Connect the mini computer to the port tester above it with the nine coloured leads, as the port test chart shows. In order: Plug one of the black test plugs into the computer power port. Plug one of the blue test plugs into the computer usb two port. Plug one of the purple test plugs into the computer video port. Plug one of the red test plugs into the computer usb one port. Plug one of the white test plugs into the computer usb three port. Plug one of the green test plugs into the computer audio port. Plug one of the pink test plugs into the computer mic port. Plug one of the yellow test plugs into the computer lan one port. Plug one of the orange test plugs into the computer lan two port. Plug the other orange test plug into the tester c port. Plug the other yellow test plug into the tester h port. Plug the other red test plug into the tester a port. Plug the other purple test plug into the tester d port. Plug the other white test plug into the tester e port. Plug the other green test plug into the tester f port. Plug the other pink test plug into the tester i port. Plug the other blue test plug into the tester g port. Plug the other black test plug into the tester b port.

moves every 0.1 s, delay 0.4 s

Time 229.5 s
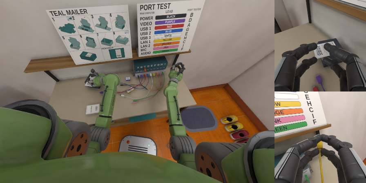C559 R580622385539495592592511462000t518498647i518506648m482508647r482490647e553620250 L417636362422547542547500588013t518515646i518486647m482486647r482515647e456620261

R485510505492485498500
R486516502490485498500
R489522500488486497500
R494526498486488497500
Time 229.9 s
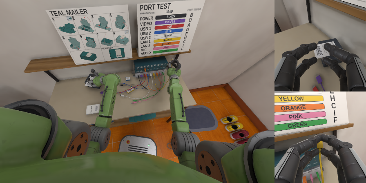C559 R571622393514500599599505486000t518498647i518506648m482508647r482490647e554614254 L417636362422547542547500588013t518515646i518486647m482486647r482515647e456620261

R496527495486490498500
R497528497487492498500
R497530500490494498500
R498526504494496499500
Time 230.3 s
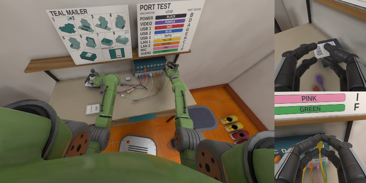C559 R565631394493516599600501507000t518498647i518506648m482508647r482490647e555607257 L417636362422547542547500588013t518515646i518486647m482486647r482515647e456620261

R498522507497498499500
R499513505
R500505501
hold
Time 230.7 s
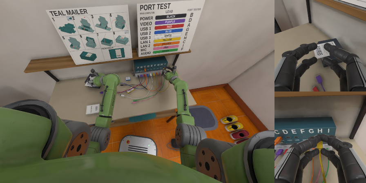C559 R563644393484532593598500517000t518498647i518506648m482508647r482490647e557607261 L417636362422547542547500588013t518515646i518486647m482486647r482515647e456620261

hold
hold
hold
hold
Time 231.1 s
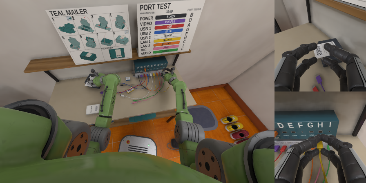C559 R563649395483534592598499519000t518498647i518506648m482508647r482490647e558609264 L417636362422547542547500588013t518515646i518486647m482486647r482515647e456620260

hold
hold
hold
hold
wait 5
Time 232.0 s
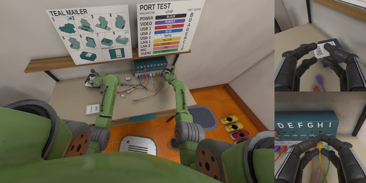C559 R563649395483534592598499519000t518498647i518506648m482508647r482490647e558609264 L417636362422547542547500588013t518515646i518486647m482486647r482515647e456620261

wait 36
R498500508
R497500516e501504516 Le500499501
R497500516499500500500e501504516 Le500498501
R497500512e501500513
R497499508
R498498505
R500498503
